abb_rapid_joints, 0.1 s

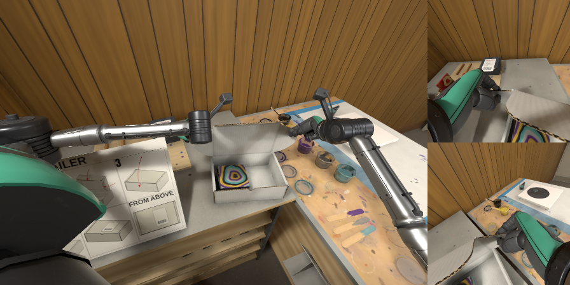R joints 49 7 -39 70 30 -54 65, 647 56 196, 9 69 -72, 97 -22 -9, 0, tips 7 46 121, 16 54 126, 6 45 63, -10 43 56, -22 42 50. L joints 52 65 -65 122 22 -94 134, 490 308 192, 45 -8 -89, -29 -95 -6, 0, tips 8 -45 121, 16 -54 126, 6 -45 62, -10 -43 56, -22 -42 51. Torso joints 339. Base. Head 29 40. Camera 92 41 603, 64 37 -67, 48 -88 -2
T_ROB_R: MoveAbsJ [48.8,6.6,-39.0,70.3,30.0,-53.9,65.1], vmax, fine, tool0;
T_ROB_R: g_MoveTo 0.0;
T_ROB_R: Set_thumb [7.5,46.0,120.8];
T_ROB_R: Set_index [16.3,53.8,126.2];
T_ROB_R: Set_middle [6.2,44.7,63.1];
T_ROB_R: Set_ring [-10.1,43.1,55.9];
T_ROB_R: Set_little [-21.9,41.7,50.4];
T_ROB_L: MoveAbsJ [51.9,65.0,-65.1,121.8,22.5,-93.9,134.1], vmax, fine, tool0;
T_ROB_L: g_MoveTo 0.0;
T_ROB_L: Set_thumb [7.9,-45.4,120.7];
T_ROB_L: Set_index [16.2,-53.8,126.0];
T_ROB_L: Set_middle [6.3,-44.8,62.4];
T_ROB_L: Set_ring [-10.4,-43.3,56.1];
T_ROB_L: Set_little [-22.0,-42.0,51.2];
Set_torso [339.0];
Set_base [0.0,0.0,0.0];
Set_head [28.9,40.2];

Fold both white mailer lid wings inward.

T_ROB_R: MoveAbsJ [46.3,6.5,-41.4,75.3,22.4,-55.1,78.1], vmax, fine, tool0;
T_ROB_R: g_MoveTo 0.1;
T_ROB_R: Set_thumb [16.8,57.0,116.4];
T_ROB_R: Set_index [20.5,31.1,116.2];
T_ROB_R: Set_middle [6.2,44.8,63.1];
T_ROB_R: Set_ring [-10.2,43.3,55.8];
T_ROB_R: Set_little [-21.5,41.7,50.3];
T_ROB_L: MoveAbsJ [51.6,60.8,-63.5,119.9,24.5,-98.2,141.1], vmax, fine, tool0;
T_ROB_L: Set_thumb [16.2,-56.1,116.5];
T_ROB_L: Set_index [21.0,-30.9,115.7];
T_ROB_L: Set_middle [6.3,-44.8,62.3];
T_ROB_L: Set_ring [-10.7,-42.7,55.6];
T_ROB_L: Set_little [-21.6,-42.0,51.3];
